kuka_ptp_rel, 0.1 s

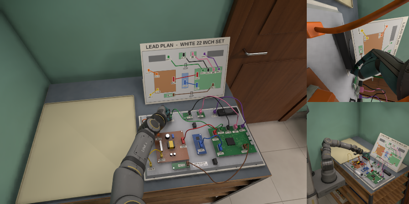R joints -68 70 -65 98 12 14 19, 585 40 889, 11 -63 -77, 99 1 13, 1, tips 15 30 104, 13 49 106, 6 38 52. Torso joints 556. Base. Camera 161 167 1601, 58 -7 -81, -12 -99 0

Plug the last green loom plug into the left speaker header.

PTP_REL {A1 -0.07, A2 -0.05, A3 -0.04, A4 0.06, A5 -0.02, A6 0.01, A7 0.00}
GRIP(0.0)
